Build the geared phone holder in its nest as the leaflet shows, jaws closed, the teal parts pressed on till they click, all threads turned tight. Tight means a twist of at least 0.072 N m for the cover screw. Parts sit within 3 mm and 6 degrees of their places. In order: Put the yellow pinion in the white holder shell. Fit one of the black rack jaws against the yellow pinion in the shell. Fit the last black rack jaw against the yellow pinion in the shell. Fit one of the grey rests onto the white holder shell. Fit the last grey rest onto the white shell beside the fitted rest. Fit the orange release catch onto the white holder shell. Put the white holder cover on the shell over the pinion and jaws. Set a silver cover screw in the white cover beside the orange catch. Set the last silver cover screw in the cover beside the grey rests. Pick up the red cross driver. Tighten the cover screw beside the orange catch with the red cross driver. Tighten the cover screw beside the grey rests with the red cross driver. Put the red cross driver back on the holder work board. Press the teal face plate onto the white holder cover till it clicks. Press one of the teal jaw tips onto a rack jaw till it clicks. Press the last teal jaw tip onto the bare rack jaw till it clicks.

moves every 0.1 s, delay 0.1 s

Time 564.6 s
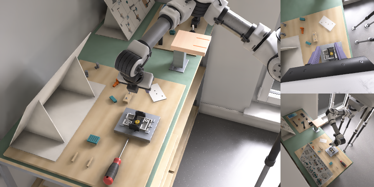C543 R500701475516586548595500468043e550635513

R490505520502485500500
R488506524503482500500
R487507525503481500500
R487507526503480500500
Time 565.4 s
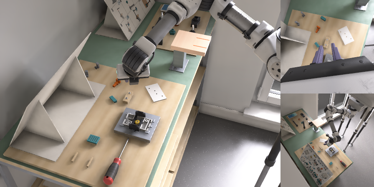C543 R491707494490583555598500519027e558634523

R487507525502481501500e516514524
R486507525502481501500e517513523
R486507525503480502500
R487507524503480502500
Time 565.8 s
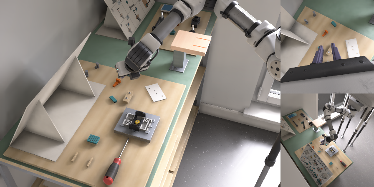C543 R485710504474581552590500545027e565639531

R487506524502480502500
R487506524502480501500
R487507523502480502500
R487507523502481502500
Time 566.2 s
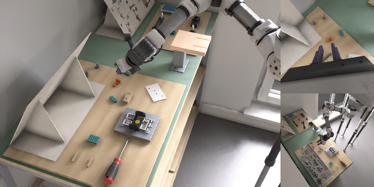C543 R481712512461579547576500565027e571640537

R487507523501481502500
R487507524501480502500
R488507523501480503500
R488507523501480503500
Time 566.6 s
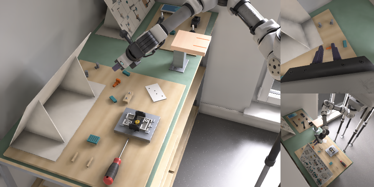C543 R475716523446577534553500585027e582643545

R488507522501480502500
R488507523501481502500
R488506522501481503500e514506507
R488506522501480503500
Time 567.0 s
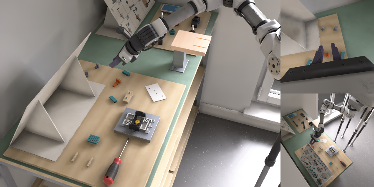C543 R470719532437575519528500596027e589647548

R489506522501480503500
R489507522501480503500
R489507523500481503500
R488506523501481503500
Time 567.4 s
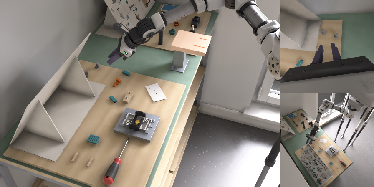C543 R466721541431573501501500600027e591651550

R489506523501481503500
R489507522500480503500
R489508521500480502500
R489509519500480502500
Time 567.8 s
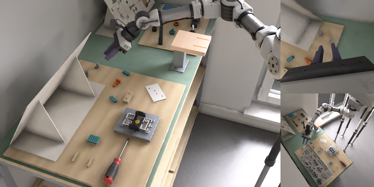C543 R461724549431570482475501597027e590670551

R489509517500481503500
R490510511500484503500
R491510504500488502500
R494506500
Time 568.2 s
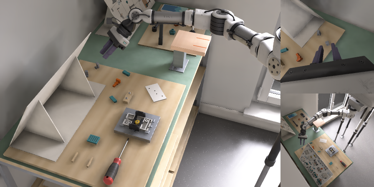C543 R458728554435568467455500589027e583679547

hold
hold
hold
hold
